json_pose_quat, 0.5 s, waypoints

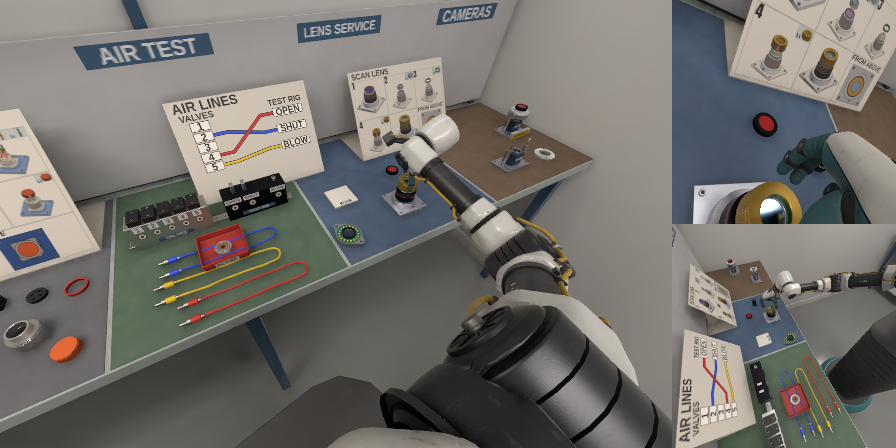R 465 -618 978, 1 0 -100, 73 -69 0, 71, tips 14 4 124, 24 90 126, 6 90 126, -10 41 64, -22 40 56. Base. Head -36 46. Camera 66 -54 1477, 55 -41 -73, -59 -81 1
{"arm": {"position": [0.465, -0.618, 0.978], "rotation": [0.001, 0.919, 0.395, 0.004], "gripper": 0.071, "thumb": [0.014, 0.004, 0.124], "index": [0.024, 0.090, 0.126], "middle": [0.006, 0.090, 0.126], "ring": [-0.010, 0.041, 0.064], "little": [-0.022, 0.040, 0.056]}, "base": [0.000, 0.000, 0.000], "head": [-0.627, 0.802]}

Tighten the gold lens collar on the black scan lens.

{"arm": {"position": [0.465, -0.661, 1.052], "rotation": [0.003, 0.860, 0.510, 0.005], "gripper": 0.070, "thumb": [0.014, 0.003, 0.124], "index": [0.025, 0.090, 0.126], "middle": [0.006, 0.089, 0.126], "ring": [-0.010, 0.040, 0.065], "little": [-0.021, 0.040, 0.058]}}
